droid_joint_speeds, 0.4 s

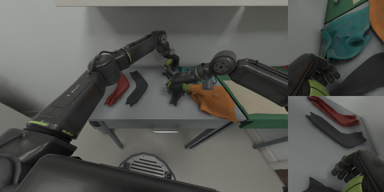R joints 87 47 -79 110 95 -62 -8, 447 -88 825, 1 0 -100, 34 94 0, 40, tips 15 20 124, 21 74 125, 4 75 125, -12 75 122, -28 77 109. L joints 90 0 -79 39 94 -62 -21, 645 -62 822, 0 0 -100, -55 84 0, 42, tips 15 -19 124, 21 -76 126, 4 -76 125, -13 -76 121, -28 -78 109. Torso joints 227. Base. Head 10 50. Camera 99 12 1191, 63 11 -77, 17 -98 0

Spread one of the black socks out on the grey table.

[-0.03, 0.03, 0.00, 0.01, -0.01, 0.01, -0.03, 0.45, 0.000, -0.012, 0.000, 0.000, 0.014, 0.000, 0.000, 0.012, 0.000, 0.000, 0.014, 0.000, 0.000, 0.012, 0.000, -0.01, -0.04, 0.00, -0.05, -0.01, 0.01, -0.02, 0.41, 0.000, 0.013, 0.000, 0.000, -0.014, 0.000, 0.000, -0.014, 0.000, 0.000, -0.014, 0.000, 0.000, -0.013, 0.000, 0.000, 0.000, 0.000, 0.000, 0.00, 0.00]
